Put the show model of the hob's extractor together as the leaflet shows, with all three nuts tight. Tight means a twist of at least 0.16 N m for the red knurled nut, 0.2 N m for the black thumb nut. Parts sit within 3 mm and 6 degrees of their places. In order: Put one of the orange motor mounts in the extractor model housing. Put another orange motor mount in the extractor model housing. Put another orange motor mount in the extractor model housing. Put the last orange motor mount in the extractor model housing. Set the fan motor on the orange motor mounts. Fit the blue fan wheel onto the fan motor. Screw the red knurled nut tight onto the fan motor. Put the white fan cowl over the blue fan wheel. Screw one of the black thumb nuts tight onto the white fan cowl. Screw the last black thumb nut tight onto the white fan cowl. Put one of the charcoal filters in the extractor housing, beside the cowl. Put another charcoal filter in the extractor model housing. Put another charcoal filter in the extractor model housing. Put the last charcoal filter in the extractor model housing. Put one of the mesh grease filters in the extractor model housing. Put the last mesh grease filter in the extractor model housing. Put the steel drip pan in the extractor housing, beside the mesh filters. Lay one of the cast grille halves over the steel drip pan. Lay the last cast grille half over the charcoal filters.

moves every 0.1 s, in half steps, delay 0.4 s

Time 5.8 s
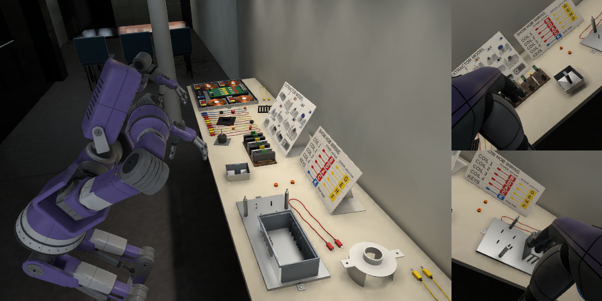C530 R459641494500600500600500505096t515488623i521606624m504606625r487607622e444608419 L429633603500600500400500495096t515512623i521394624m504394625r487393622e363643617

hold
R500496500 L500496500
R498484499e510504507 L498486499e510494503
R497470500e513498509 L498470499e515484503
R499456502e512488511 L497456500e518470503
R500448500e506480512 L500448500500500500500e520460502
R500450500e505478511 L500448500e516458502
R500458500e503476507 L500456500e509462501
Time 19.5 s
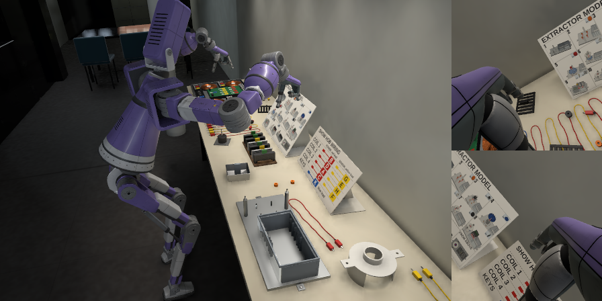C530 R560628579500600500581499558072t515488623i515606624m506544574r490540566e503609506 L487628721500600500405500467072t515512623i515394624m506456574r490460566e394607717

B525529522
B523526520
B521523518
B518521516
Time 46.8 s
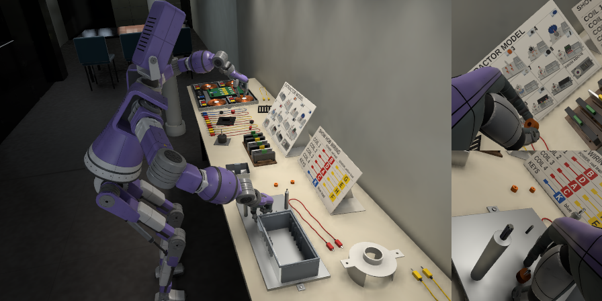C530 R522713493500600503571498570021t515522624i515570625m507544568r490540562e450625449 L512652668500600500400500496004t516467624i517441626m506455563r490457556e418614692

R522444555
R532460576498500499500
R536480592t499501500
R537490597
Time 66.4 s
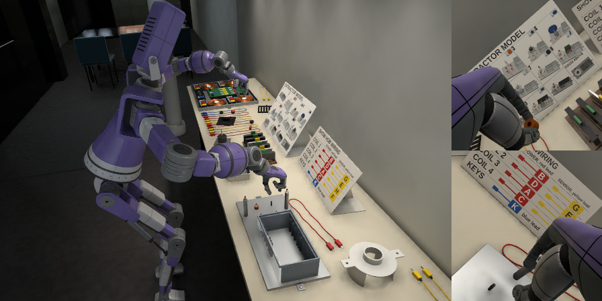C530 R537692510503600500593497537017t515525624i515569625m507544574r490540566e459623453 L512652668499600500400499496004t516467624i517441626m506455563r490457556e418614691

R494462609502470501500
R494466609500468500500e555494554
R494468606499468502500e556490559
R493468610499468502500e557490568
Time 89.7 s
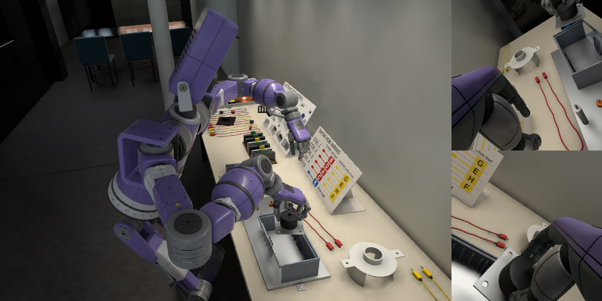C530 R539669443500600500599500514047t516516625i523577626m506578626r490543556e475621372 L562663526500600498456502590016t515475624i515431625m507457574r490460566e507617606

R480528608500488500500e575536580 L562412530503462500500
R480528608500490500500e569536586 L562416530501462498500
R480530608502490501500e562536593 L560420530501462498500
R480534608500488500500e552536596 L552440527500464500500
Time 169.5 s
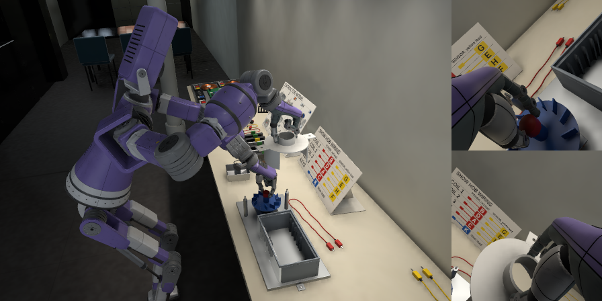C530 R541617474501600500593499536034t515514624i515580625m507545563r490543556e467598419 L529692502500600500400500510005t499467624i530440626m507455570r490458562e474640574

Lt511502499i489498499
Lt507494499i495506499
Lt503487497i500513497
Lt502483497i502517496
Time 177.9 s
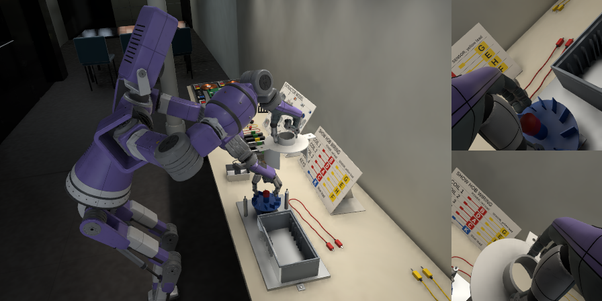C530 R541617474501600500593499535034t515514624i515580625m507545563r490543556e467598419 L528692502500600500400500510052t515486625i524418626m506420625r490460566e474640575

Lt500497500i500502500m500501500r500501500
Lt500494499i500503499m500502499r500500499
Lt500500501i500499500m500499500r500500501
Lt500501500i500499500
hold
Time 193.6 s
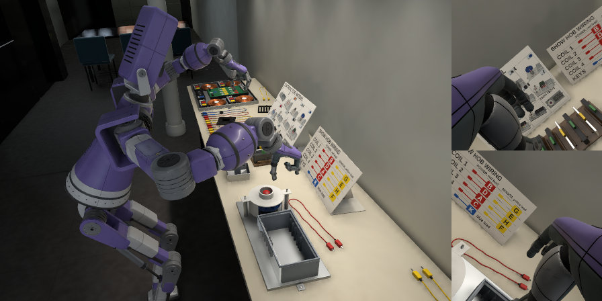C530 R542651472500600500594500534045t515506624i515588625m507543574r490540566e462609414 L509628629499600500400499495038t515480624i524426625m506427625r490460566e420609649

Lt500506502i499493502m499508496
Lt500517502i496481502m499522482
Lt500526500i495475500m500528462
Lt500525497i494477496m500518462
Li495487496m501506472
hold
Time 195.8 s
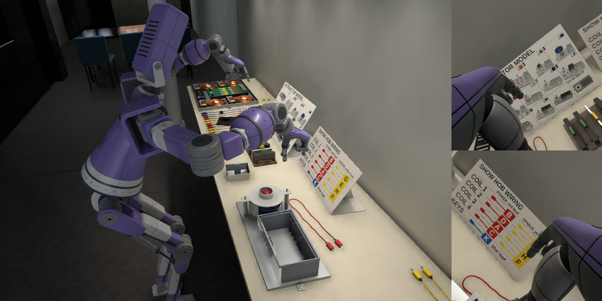C530 R557652511500600500589500546045t515506624i515588625m507543574r490540566e485609444 L506628663499600500401499483072t515512623i516394623m506456574r490460566e415609673

B533542538
B533541538
B532539536
B530537534
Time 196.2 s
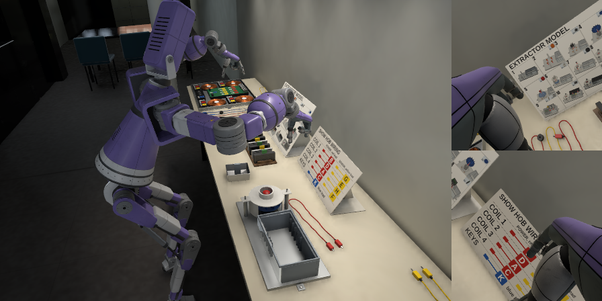C530 R565652542500600500584500554045t515506624i515588625m507543574r490540566e498609466 L501628689499600500403499474072t515512623i516394623m506456574r490460566e411609688

B528536532
B525532529
B523529527
B521525523
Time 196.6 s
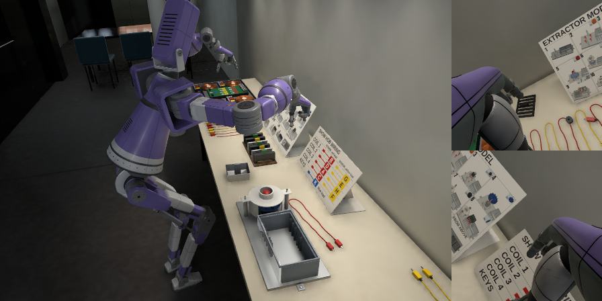C530 R572652580500600500578500562045t515506624i515588625m507543574r490540566e513609496 L493628719499600500407499464072t515512623i516394623m506456574r490460566e402609708

B518521519
B513516515
B509511511
B505506506
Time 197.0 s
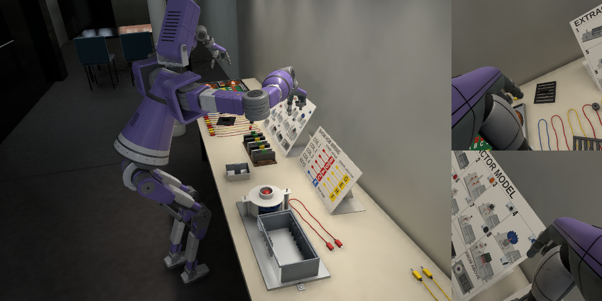C530 R574652609500600500573500568045t515506624i515588625m507543574r490540566e522609522 L483628741499600500410499457072t515512623i516394623m506456574r490460566e394609724

hold
hold
hold
hold
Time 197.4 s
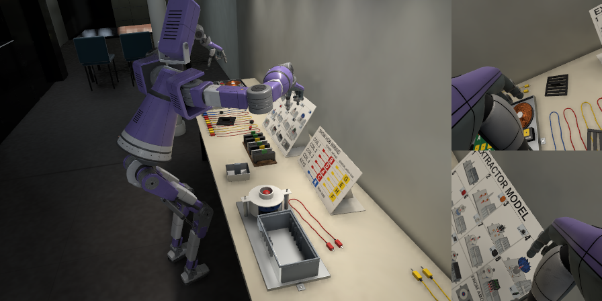C530 R574652623500600500570500571045t515506624i515588625m507543574r490540566e526609536 L478628752499600500412499453072t515512623i516394623m506456574r490460566e389609732

hold
hold
hold
hold
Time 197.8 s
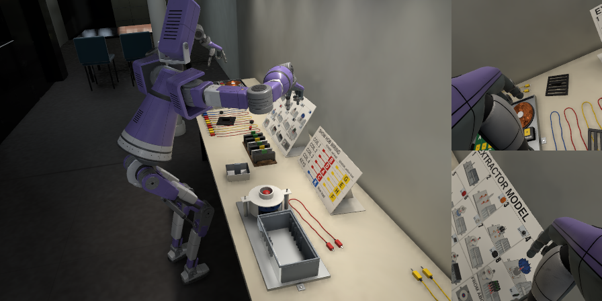C530 R574652623500600500570500571045t515506624i515588625m507543574r490540566e526609537 L478628752499600500412499453072t515512623i516394623m506456574r490460566e389609733

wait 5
L498520506500504500500t500496501i499504501
L495544511500508500500t500488502i499514502
L493574517500512500500t501483502i500518502
L492592521500516500500i500515501
L491604526500520500500t500490500i500512500
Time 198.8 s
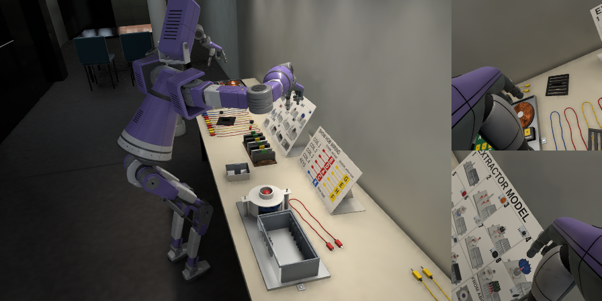C530 R574652623500600500570500571045t515506624i515588625m507543574r490540566e526609537 L478628752499600500412499453072t515512623i515394623m506456574r490460566e389609733

L490608527500520500500t500491500i500511500
L489614529500520500500t499490500i500510500
L490612527500520497500t500491500i500505500
L490612527500520497500t500500499i500504499e497520498
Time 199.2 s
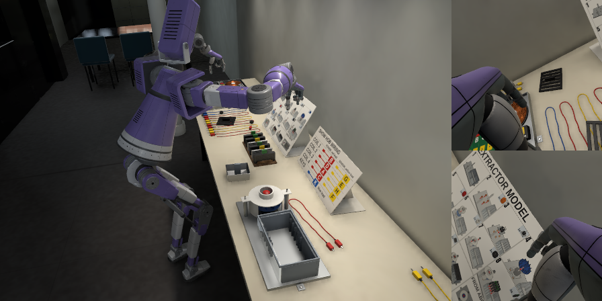C530 R574652623500600500570500571045t515506624i515588625m507543574r490540566e526609537 L477643755499600500407499462045t515495625i515414626m506456574r490460566e385613732

L490610527501518498500t501491499i501513498m500500498r500500498e507522500
L490608527500516500500t500498500i500501500m501500500r500501500
L489612526500518500500t500493499i500504499r500500499
L491606526501516498500t499501500i499494501m500500501r500500501
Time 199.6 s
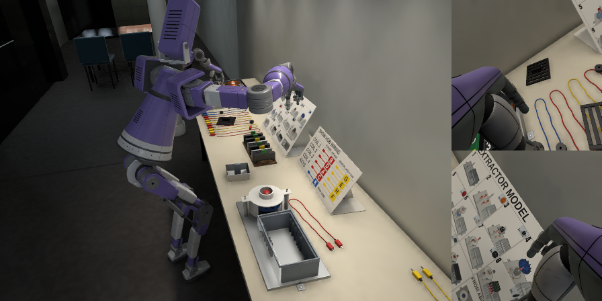C530 R574652623500600500570500571045t515506624i515588625m507543574r490540566e526609537 L475666761500600500403499476029t515484625i515424626m506456574r490460566e382619731

L493598520501516498500t500501500
L496576512500512500500
L498550506502508501500
L499524502
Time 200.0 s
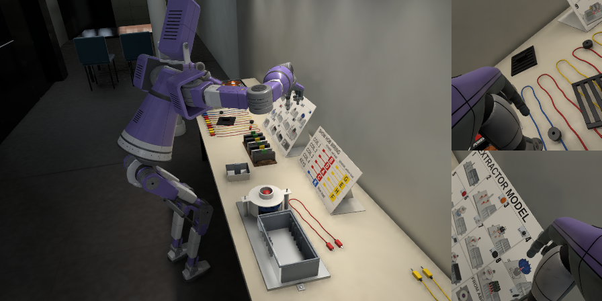C530 R574652623500600500570500571045t515506624i515588625m507543574r490540566e526609537 L473689767500600499401500489021t515479624i515430624m507456574r490460565e385625731

hold
hold
L500500500
L503502500
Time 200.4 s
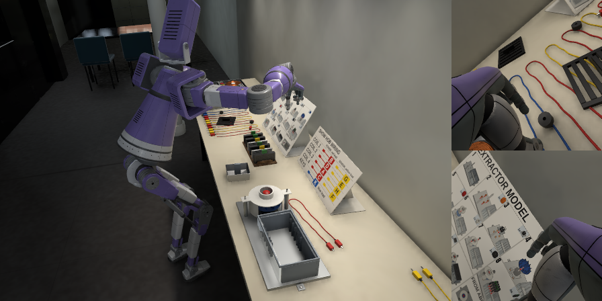C530 R574652623500600500570500571045t515506624i515588625m507543574r490540566e526609537 L472703769500600500400500496025t515481624i515425626m506456574r490460566e390633731

L511510495
L519518491
L525526489500502500500
L526532487
L519534491
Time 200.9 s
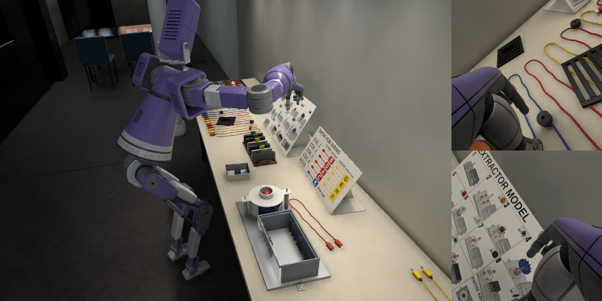C530 R574652623500600500570500571045t515506624i515588625m507543574r490540566e526609537 L473704769500600500400500496025t515481624i515425626m506456574r490460566e390633731

L509534494
L503530500
L500524500
L500514500
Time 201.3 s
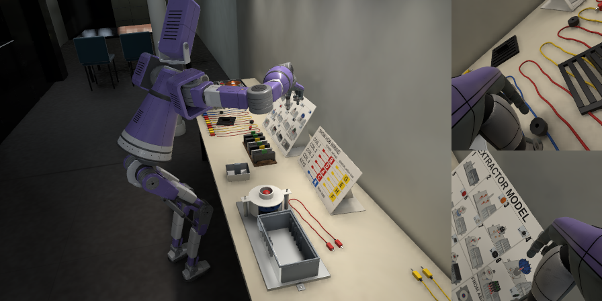C530 R574652623500600500570500571045t515506624i515588625m507543574r490540566e526609537 L477709766500600500400500497025t515481624i515425626m506456574r490460566e395636730

hold
hold
hold
Rt500506500i500495500 Lt500495500i500506500
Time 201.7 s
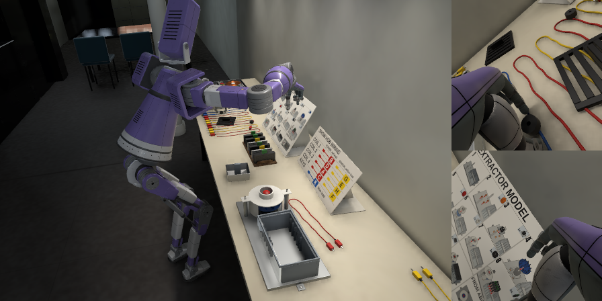C530 R574652623500600500570500571045t515506624i515588625m507543574r490540566e526609537 L478715766500600500400500497025t515481624i515425626m506456574r490460566e397640729

Rt500512500i500489500 L500500503
Rt500512500i500488500 Lt500495500i500506500
Rt500502500i500498500 Lt500496500i500506500
Rt500508499i500493499m500500499r500500498 Lt499496500i500506500
Rt500501500i500497500m500500501r500500501 Lt500496500i501507500
Rt500499500i500499500r500500501 Lt500499500i500503499
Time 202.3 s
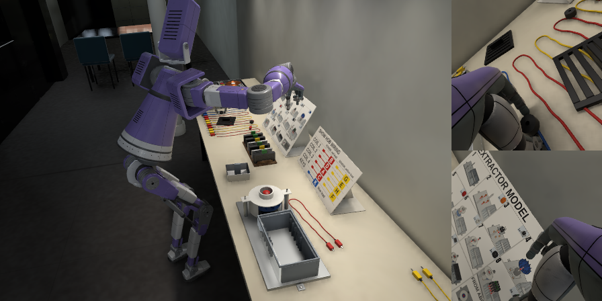C530 R574652623500600500570500571037t515511624i515583626m507543574r490540566e526609537 L478715766500600500400500497020t515477624i515430626m506456574r490460566e397640729

Rt500505500i500493499m499500500r500500499 Lt501493498i501508497m500500499r500500499
Rt500501500i499500500m500501500r500501500 Lt502486496i502514495m500500497r500500497
Ri500501500r500500501 Lt502482495i503517495
R497504508r500500501 L498490499m500500497r500500497e496488502
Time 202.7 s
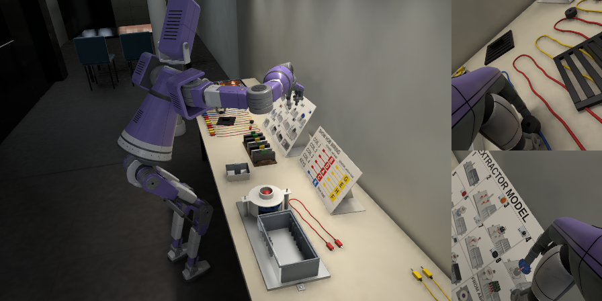C530 R574652623500600500570500571024t515520624i515574625m507543573r490540565e526609537 L478715766500600500400500497014t515474625i515435626m506456574r490460566e398640729

R488512524500496500500 L500472497m500500497r500500497e489480505
R476522544500494500500 L500446493498496499500m500500497r500500497e477466508
R468532563500492500500 L500426483498490499500m500500497r500500497
R462536578500490500500 L499408480500486500500
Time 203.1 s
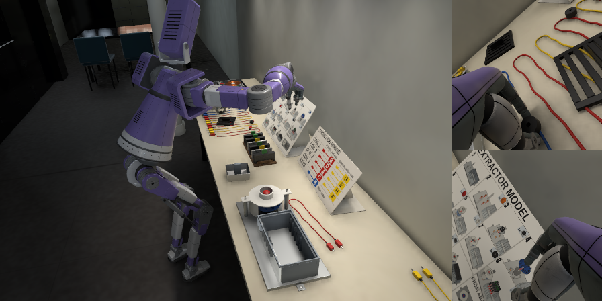C530 R574652623500600500570500571024t515520624i515574625m507544574r490541566e526609537 L478715766500600500400500497012t515473624i515437625m506456572r490460564e398640729

R456542586500488500500 L499398480500486500500m500500497r500499497
R455544588500486500500 L502394484500486500500
R455544588501486498500e525508569 L500392486498484499500m500500497
R456544589501488498500 L499392484497484500500r500499499
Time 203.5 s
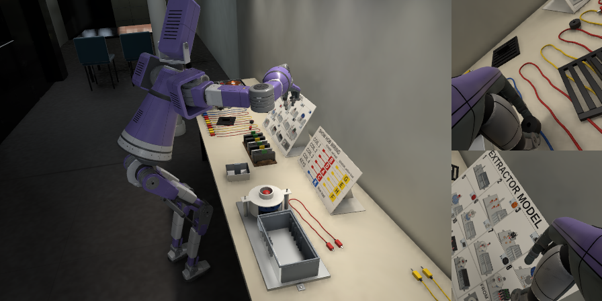C530 R570656631500600500568500574025t515519624i515574625m507544574r490540566e529609542 L478706765500600500400500494012t515473624i516437625m506456568r490460560e393634731

R456544589502488501500 L499390484499484502500e484460501
R455544588502488501500 L500392486500486500500t503483495m500499499r500499499
R456544586500488500500 L500396486500486500500
R455544588501488498500 L500394483498486499500
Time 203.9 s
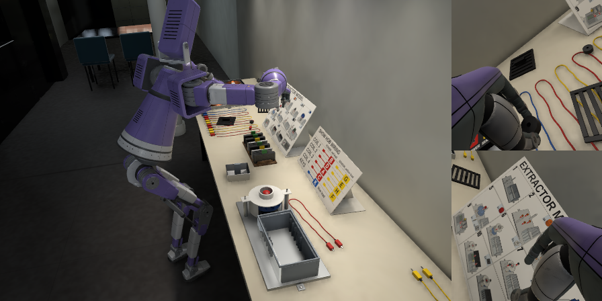C530 R561665649500600499561501580025t515519624i515574625m507544574r490540566e535611555 L478685761500600500401501483012t515473624i516437625m507456565r490459557e386625731

R456542586501488498500e501522582 L498394482499486502500
R455544588501488498500e496520585 L499392480499486502500
R456544589500488500500e490526591 L499392480500486500500
R457544588502490501500e484528584 L500398483500486500500
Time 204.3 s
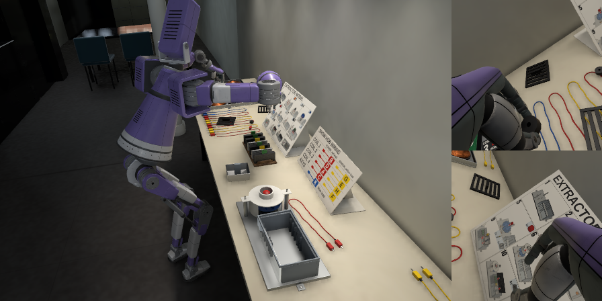C530 R552674667499600499553501585025t515519624i515574625m507544574r490540566e538615572 L478662758501600500404501473012t516473624i516437626m507455563r490458556e383618731

R454544590503490500500e478528590 L500402483500486500500
R455542588501490498500 L500432486499488502500
R455542588501488498500 L500472490499490502500
R459548581500488500500 L501502496500492500500
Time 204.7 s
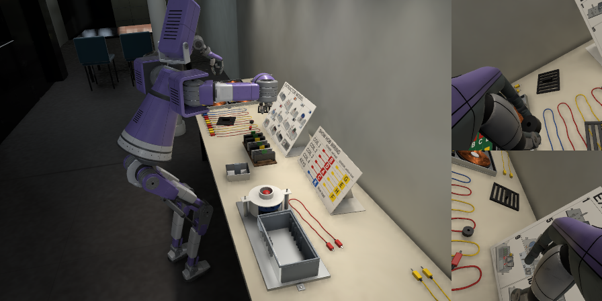C530 R543682685500600499546501589025t515519624i515574625m507544574r490540566e537620589 L477641754501600500407501463012t516473624i516437626m507455563r490458556e384613732

R465552571501490498500 L501508498
R476550551501492498500
R488544528501494498500
R499530509503496500500
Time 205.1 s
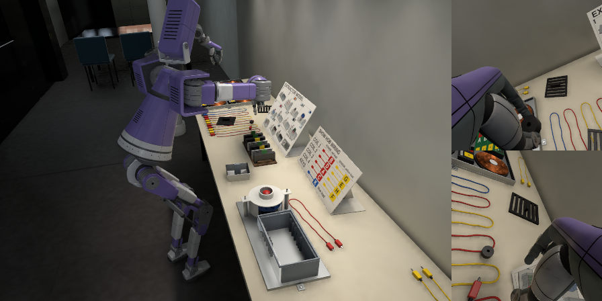C530 R534691703500600500539501592025t515519624i515574625m507544574r490540566e532626607 L477627751500600500411500455012t516473624i516437626m507455563r490458556e387609733

R500516500
hold
R500500500500500500500
hold
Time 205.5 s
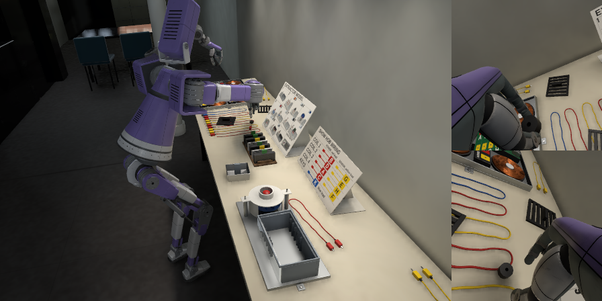C530 R528701714500600499534501594025t515519624i515574625m507544574r490540566e524632619 L477628751501600500412501453012t516473624i516437626m507455563r490458556e387609733

hold
R500508510
R498518520
R495530528e472510536
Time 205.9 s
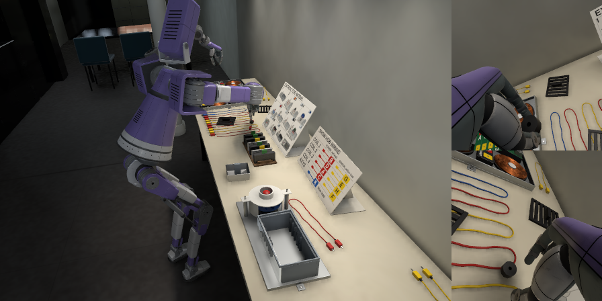C530 R528703714500600500533500594025t515519624i515574625m507544574r490540566e524634619 L478628751501600500412501453012t516473624i516437626m507455563r490458556e387609732

R495532528498500499500e468512538
R498534520
R497534510
R500528503
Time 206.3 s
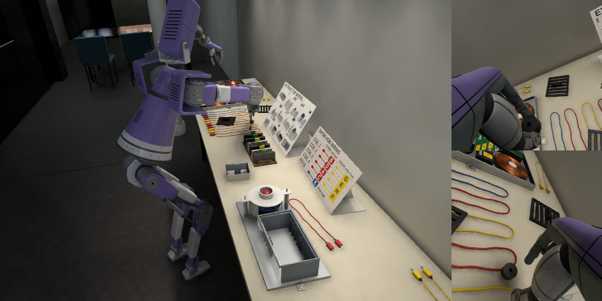C530 R528705716500600500533500595025t515519624i515574625m507544574r490540566e522635621 L478628751501600500412501453012t516473624i516437626m507455563r490458556e387609732

R499526502
R500516500
hold
hold
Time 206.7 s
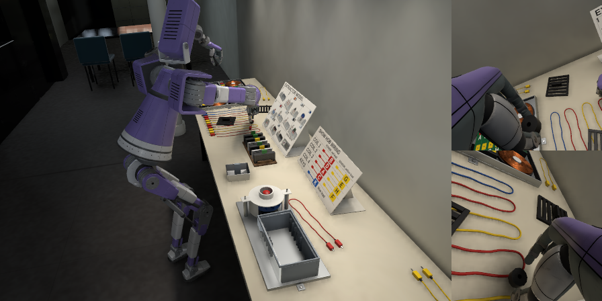C530 R528712720500600499533501595025t515519624i515574625m507544574r490540566e516638627 L477628751501600500412501453012t516473624i516437626m507455563r490458556e387609733

hold
Rt500505500i500496500
hold
Ri500496500
